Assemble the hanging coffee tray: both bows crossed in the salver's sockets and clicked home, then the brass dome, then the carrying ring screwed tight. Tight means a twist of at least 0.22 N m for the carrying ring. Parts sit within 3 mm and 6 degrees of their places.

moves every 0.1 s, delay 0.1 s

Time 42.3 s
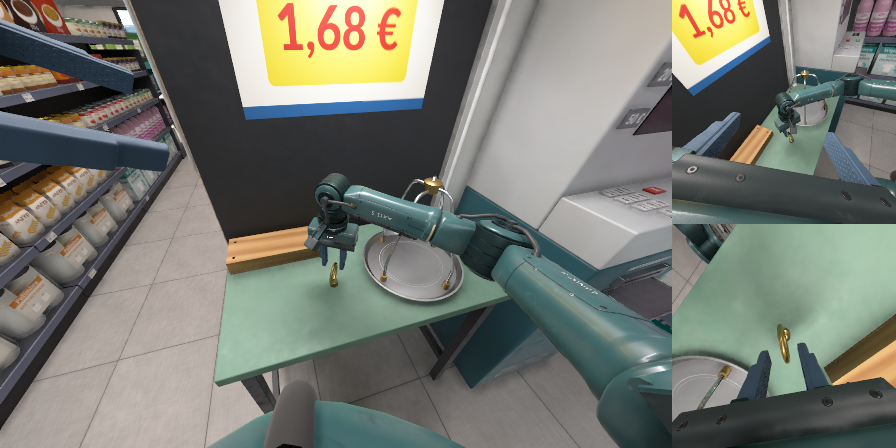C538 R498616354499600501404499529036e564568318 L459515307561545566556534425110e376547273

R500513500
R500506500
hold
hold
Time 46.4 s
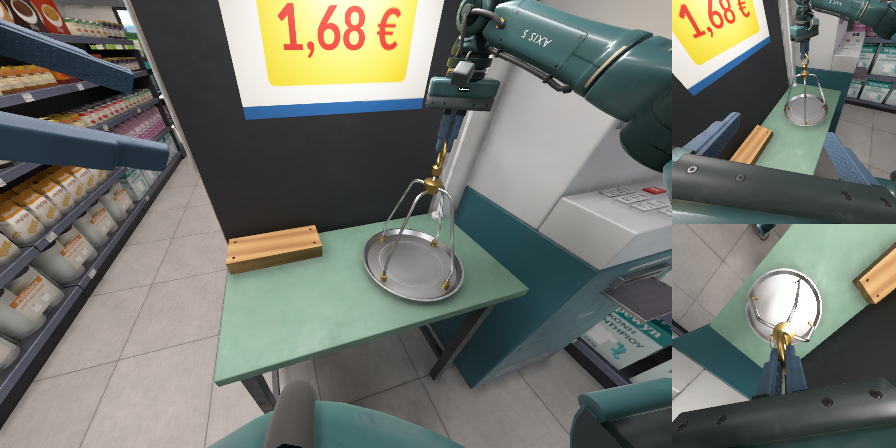C538 R558545373500600501404500529007e588516309 L459515307561545566556534425110e377547273

R500504499
R500504500
R500504500
R500504500
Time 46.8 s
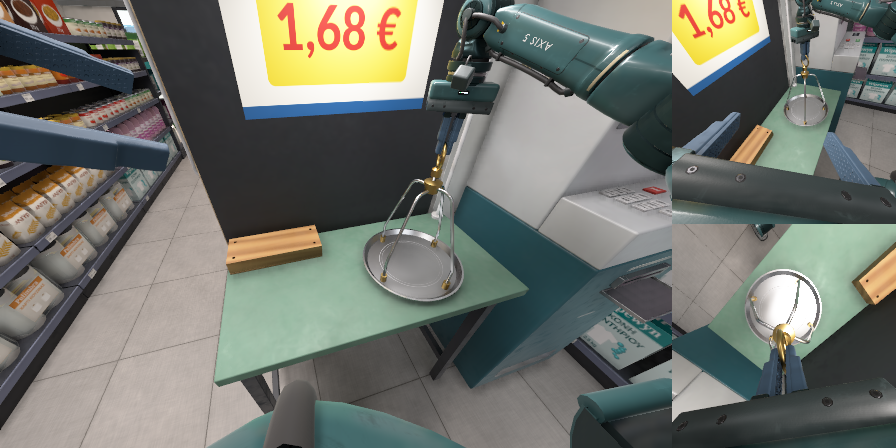C538 R558546373499600501404499529007e589517309 L459515307561545566556534425110e377547273

hold
hold
hold
R500501500 L505505504499500500500
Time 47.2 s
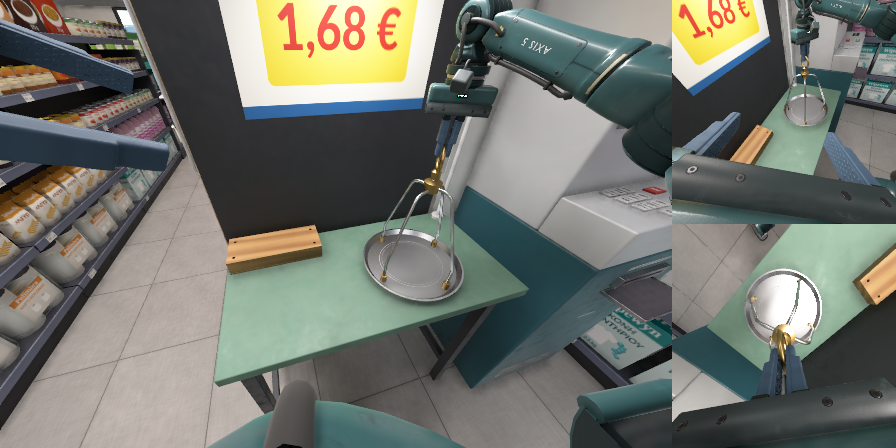C538 R558547373499600501404499529007e589517309 L459515307561545566556534425110e377547273

R500502500500504500500 L512512509498501500460
R500503500499524500500 L522522517497501499460
R500502500499545500500 L530529522497501499460
R500502500499555500500 L534533525496502499460
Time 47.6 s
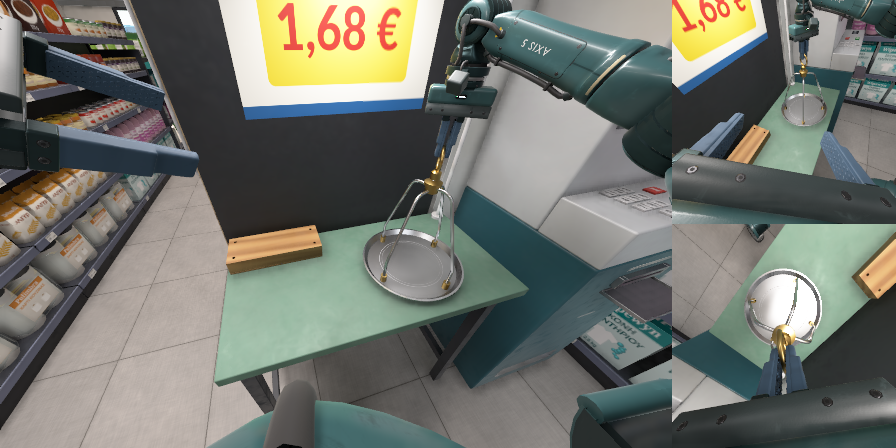C538 R558548373499600501409499542007e589517309 L464520311562546564555532423097e379550276

R500501500500558500500 L536535527495502499460
R501501500500559500500e501495497 L536535527495502498460
R501501500500558500500 L536535527495502498466
R501501500500558500500 L536535527495503498500
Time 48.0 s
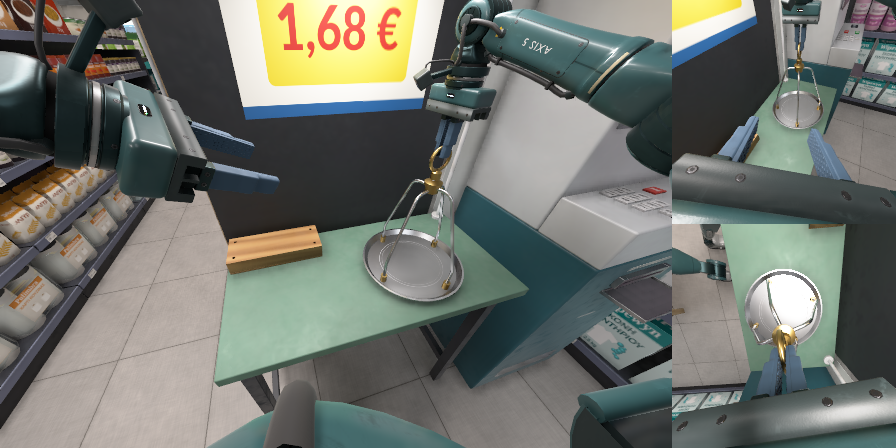C538 R558548373499600501470498595007e589516308 L479534322564549559554526420061e388557285

R501501500500558500500 L537535526494503499500
R501501500500558500500 L536536526494502499500
R501501499500558501500 L536536526494502498500
R501501499500559501500e501494498 L536536527494502498500
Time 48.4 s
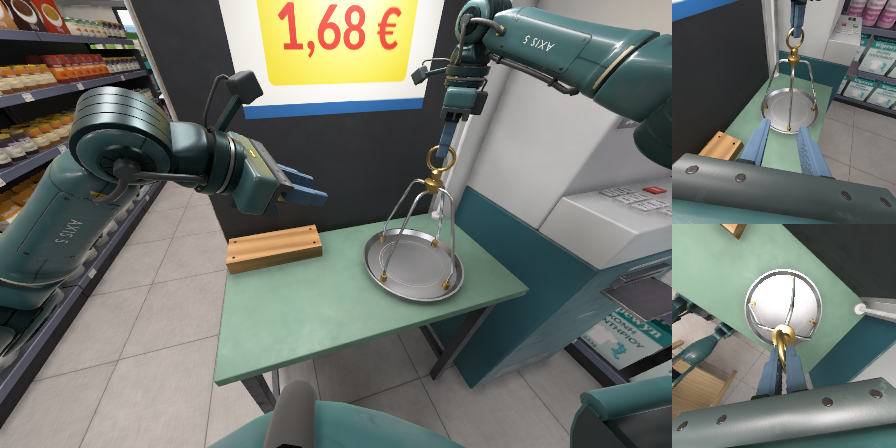C538 R558548374500600502561498579007e589515307 L497551334568553551550517415036e402567292

R501501499499559500500 L536536527495503498500
R500501499499558500500 L535536526495503498500
R500501499499558500500 L535537526494503498500
R500500499499558500500 L535536526493502498500
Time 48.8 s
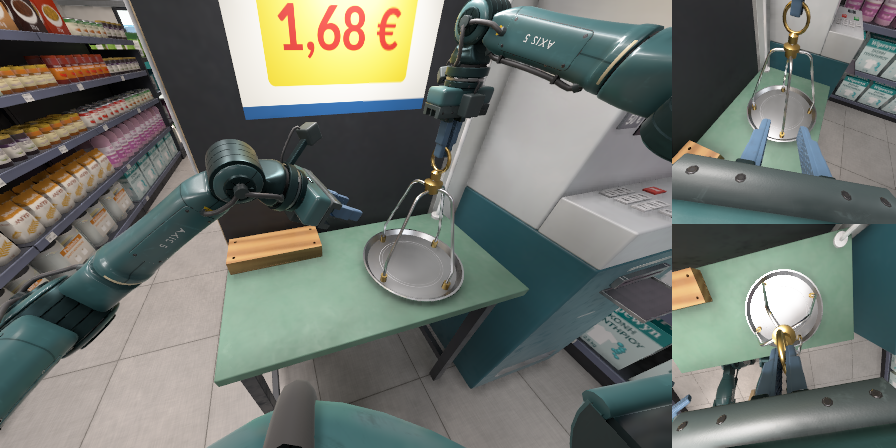C538 R558548374500600502599500516007e589513307 L510565343571555544547509412036e411573295

R500500499499558500500 L535535525493502498500
R500500499499558500500e497494498 L535534524494503498500
R499500499499558500500 L534532522495503498500
R499500499500558500500 L526524516496501498500
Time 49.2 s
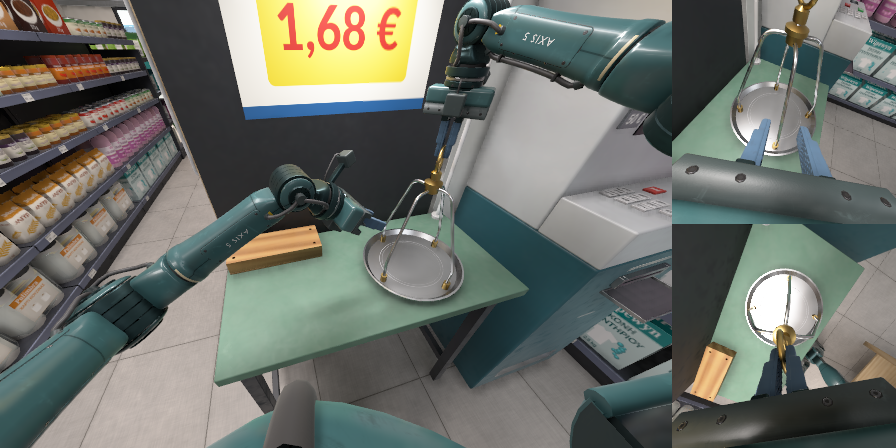C538 R558548374501600501577500436007e588511306 L526580353574558535543499410036e425577298

R499500499500558500500 L517515510497501499500
R499500499500558500500 L508506505
R499500499499557500500 L502501502
R499500499499557500500e496493498
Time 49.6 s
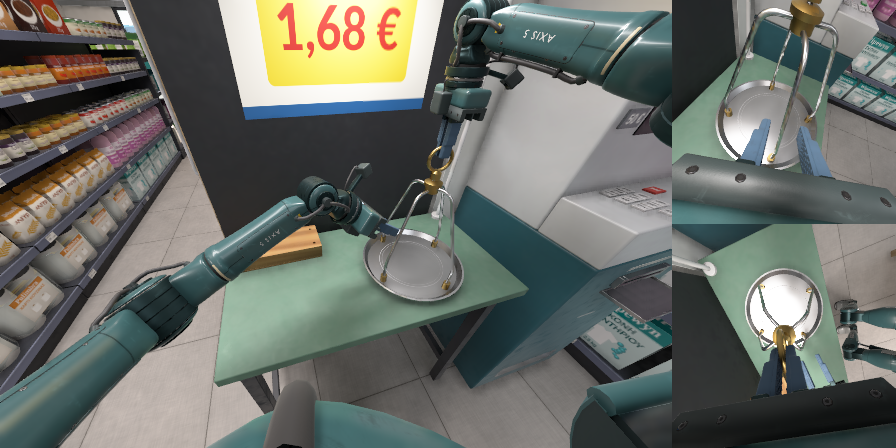C538 R558548373501600501502501400007e587510306 L534587358575558530541494409036e434578299

R499499500500554500500
R499499500500535500500
hold
hold
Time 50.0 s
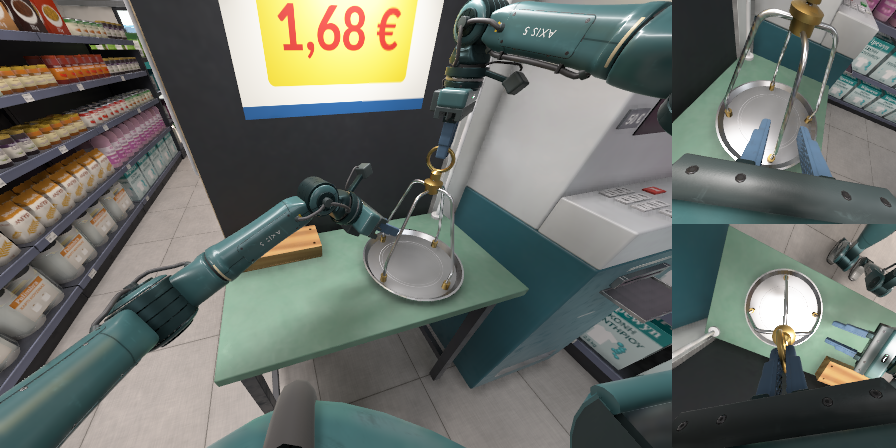C538 R558548373500600500436500423007e586508305 L534587358575558531541494409036e434578299

L500500500
R499500500500500500517 L501501501
L506503502
R500498500500496500539 L511507502
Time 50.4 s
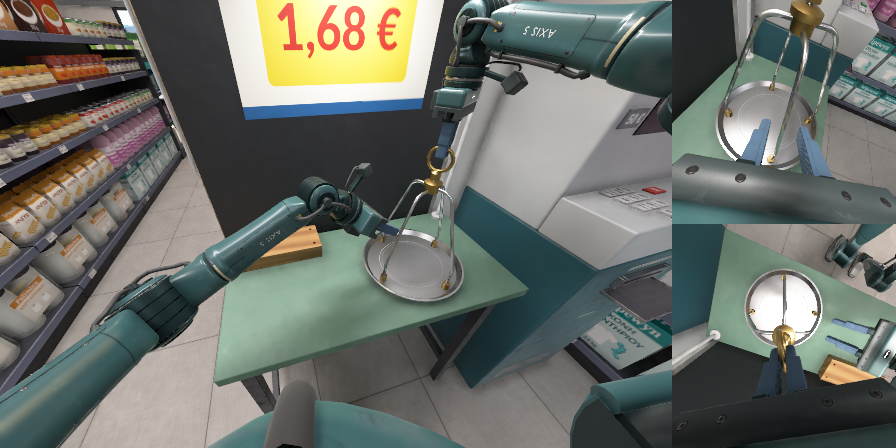C538 R558548373500600500435500424011e586508305 L534587358575558531541494409036e434578299

R501487500500475500500 L516511504
R501478500500452500500 L519513506500501499500
R500483500500442500500 L518513506
R500494500500440500500 L516512506501500500464
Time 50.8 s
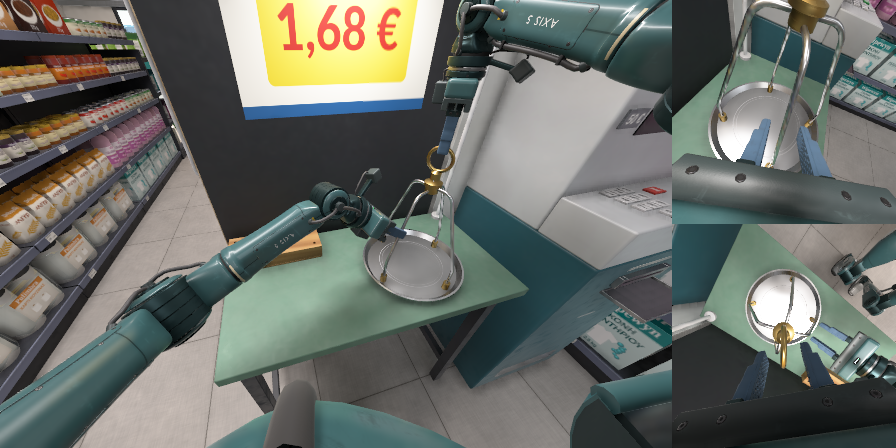C538 R558542373500600500476500403050e584507306 L542592360576557530540494409036e442578299

R500500501500439500500 L511508504
R500501500500439500500 L506504502
R500500500500439500500
R500501500500439500500
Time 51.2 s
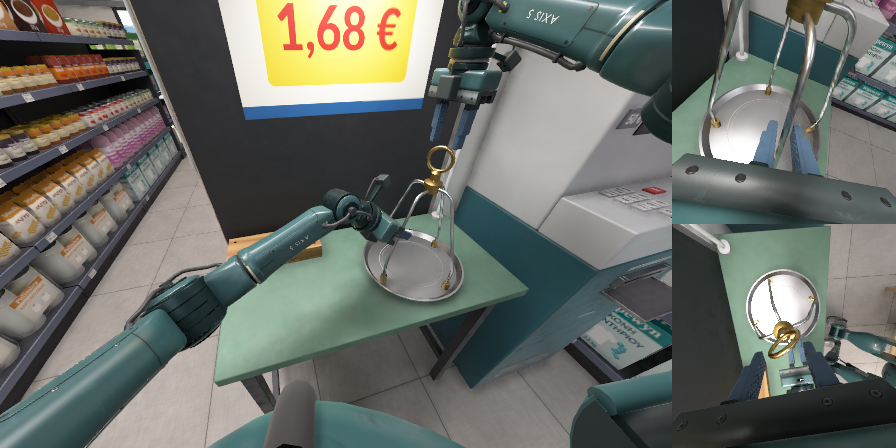C538 R558542373501600500551500414050e585509307 L546595361576557530540495409014e445578299

R500507500500439501500e504504500 L500500500
R500514500500446501460
R501515500500486500460
R500514500500527500460
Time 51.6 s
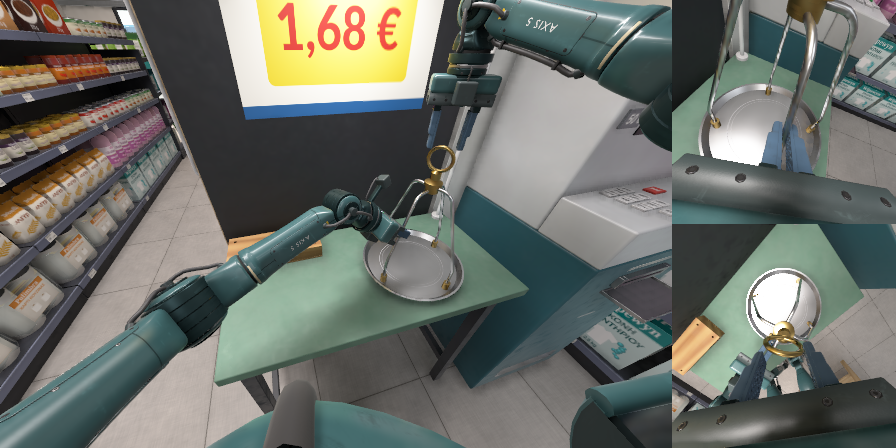C538 R558545373500600501599500486041e587511307 L546595362576557530541495409007e445578299

R500510500500548500463
R500505500500552500500
R500501500499553499500
R500500500499553499500
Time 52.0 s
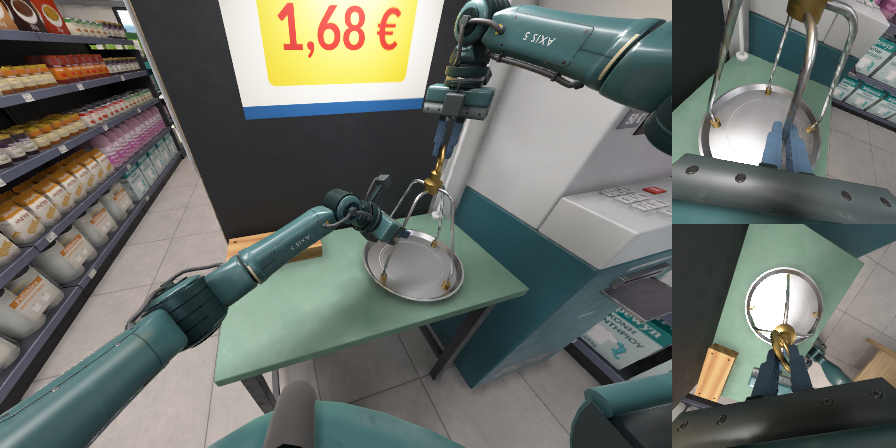C538 R558548373500600501575501434010e588512306 L546595362576557530541495409007e446578299

R500500500500552500500e498493498
R500500500500552500500 L500500500500500500500
R500500500500552500500
R500500500500552499500
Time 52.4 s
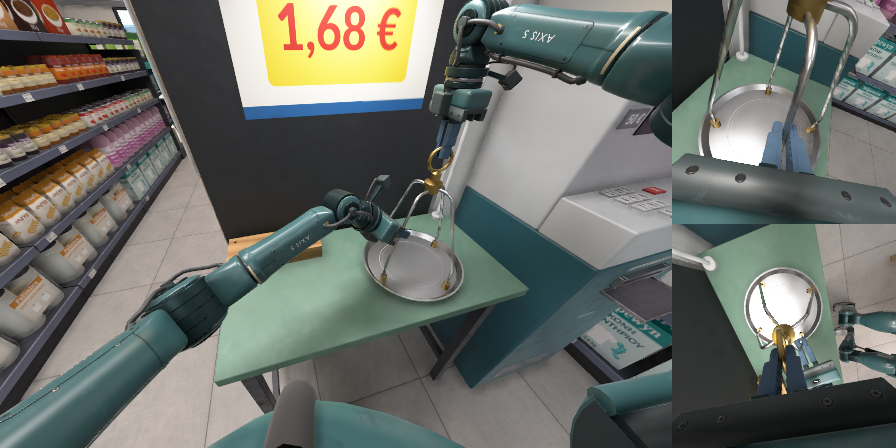C538 R558548373500600500498500400007e587509306 L546595362576557530541495409007e446578299

R500500500500552499500
R500500500500548500500
R500500500500531500500
hold
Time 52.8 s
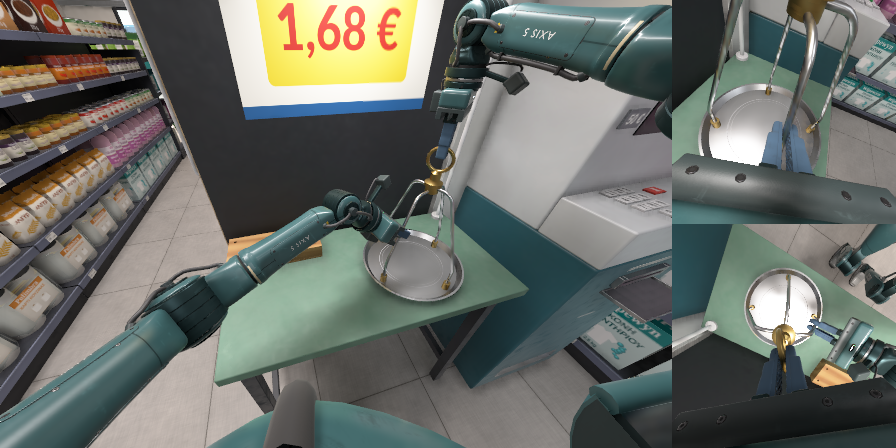C538 R558548373500600500433500425007e587508305 L546595362576557530541495409007e446578299

hold
hold
R500499500500500500517
hold
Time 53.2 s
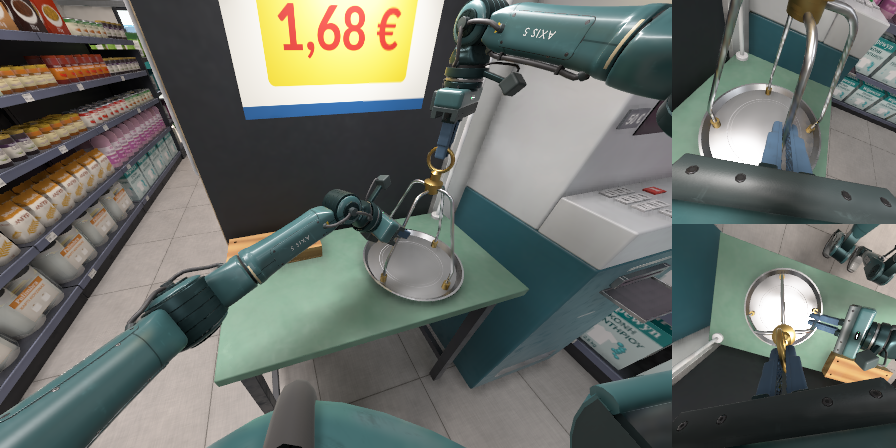C538 R558548373500600500430500428007e587508305 L546595362576557530541494409007e446578299

hold
hold
hold
hold
R500494500500487500526
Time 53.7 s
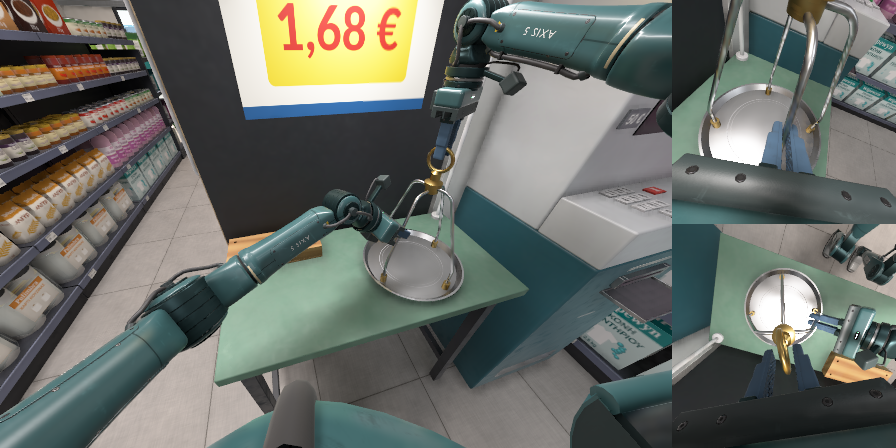C538 R558548373500600500430500428024e586508305 L546595362576557530541494409007e446578299

R500482500500463500500
R500479500500446500500
R500488500500440500500
R500498500500439500500e499501501
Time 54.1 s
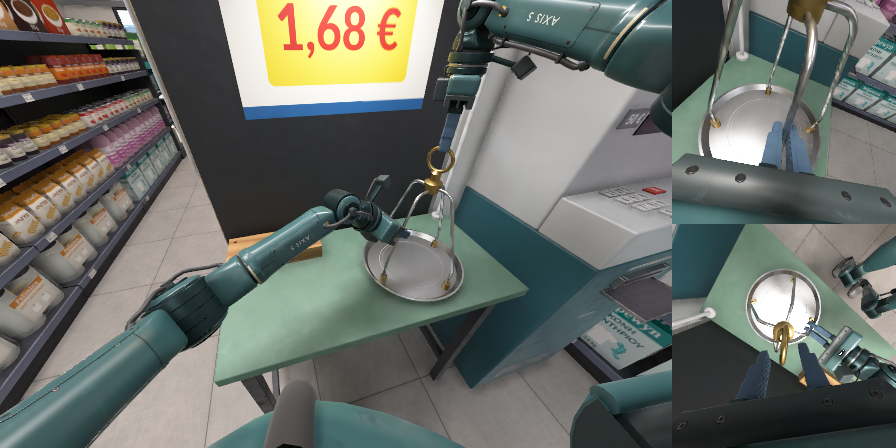C538 R558542373500600500469500405042e585507306 L546595362576557530541494409007e446578299

R501501500500439500500
R500500500500439500500
R500501500500439500500
R500500501501439500500
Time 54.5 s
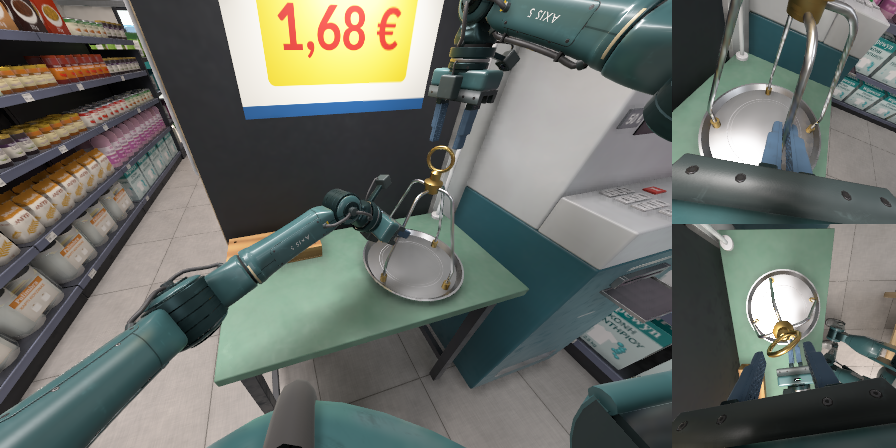C538 R558541373500600500555500417050e585508306 L546595362576557530541494409007e446578299

R500500500500439501500
R500500500500439500500
R500500500500439500500
R500500500500439500500e501501500
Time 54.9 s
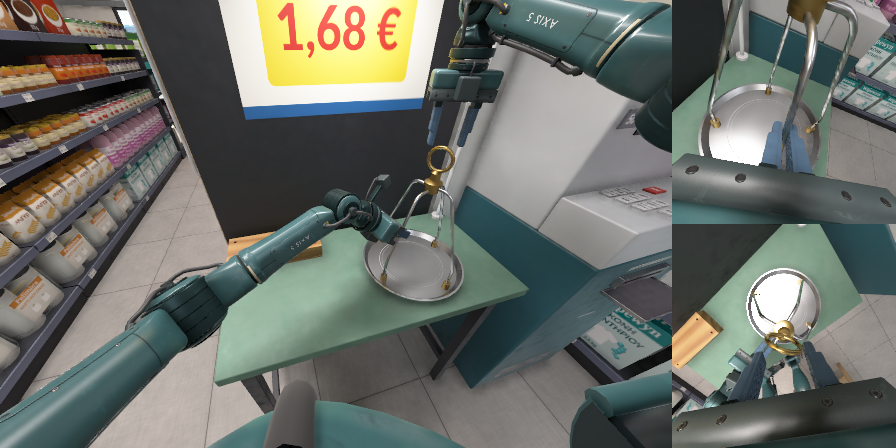C538 R558541373500600501600500503050e586511307 L546595361576557530541494409007e446578299

R500501500500440501500
R500500500501439501500
R500500500501439500500
R500500500500439500500
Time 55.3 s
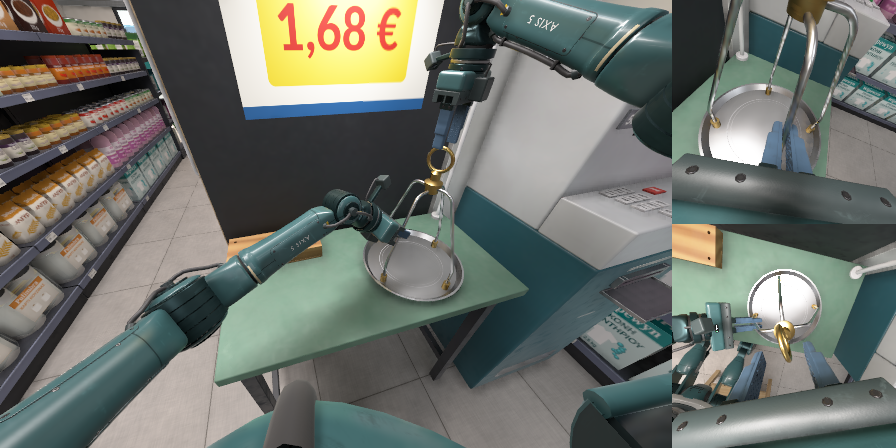C538 R558542373499600501569500572050e586512308 L546595362576557530541494409007e446578299

R500500500500439500500
R500500500500439500500
R500500500500439500500
R500500500500439500500e499500500
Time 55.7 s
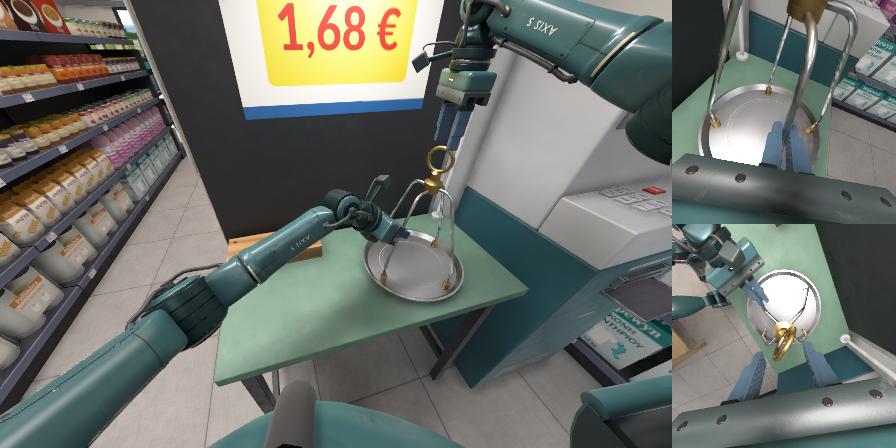C538 R558542373499600501486499599050e587514308 L546595362576557530541494409007e446578299

R500500500500439500500
R500503500500439500500
R499510500500439500500
R500515500500466500460
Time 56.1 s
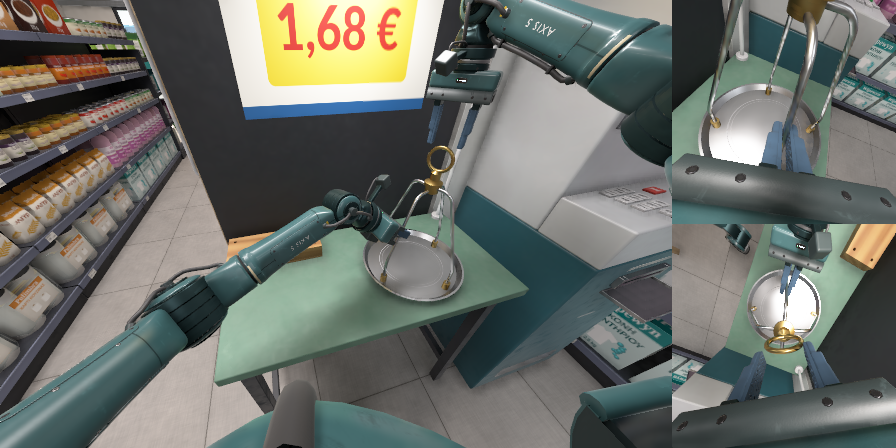C538 R558543373499600500409499541050e587516309 L546595362576557530541494409007e446578299

R501516500500514500460
R500511500500548500460
R500508500499560500490e503499498
R500502500500562500470e501495497
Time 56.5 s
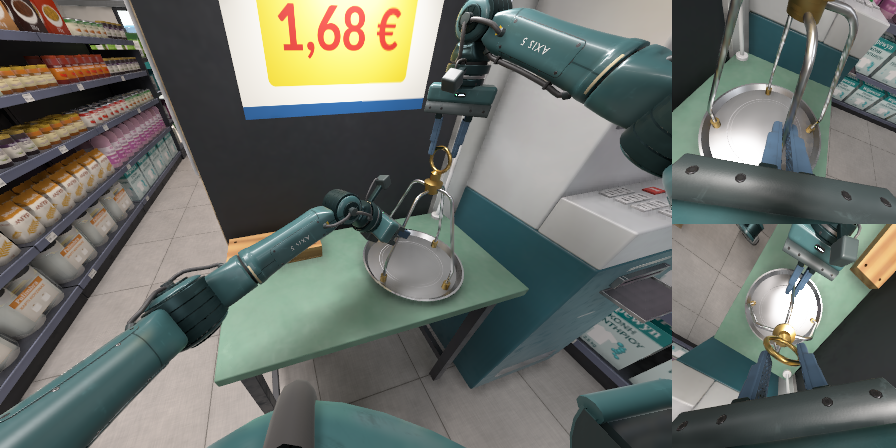C538 R558548373499600501422499562025e589517309 L546595362576557530541494409007e445578299

R500500500500562500500
R500500500500561500500
R500500500500561500500
R500500500500561500500
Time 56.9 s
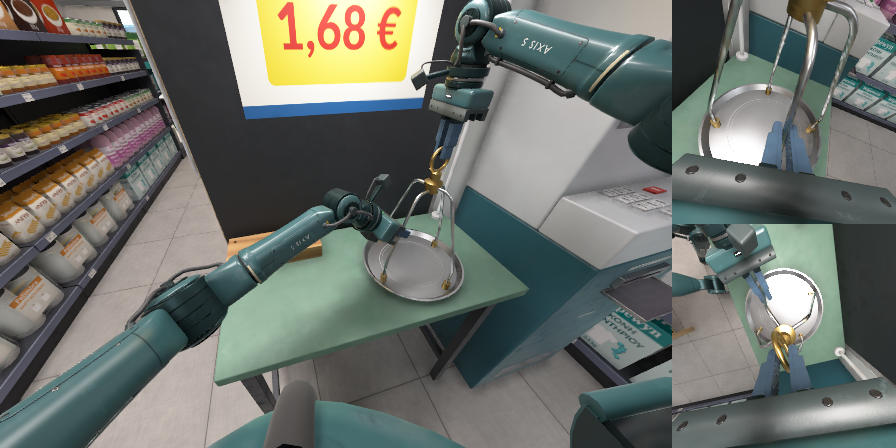C538 R558548373500600501501499600008e589516308 L546595362576557530541494409007e446578299

R500500500500561500500
R500500500500561500500e499494499
R500500500500561500500
R500500500500560500500
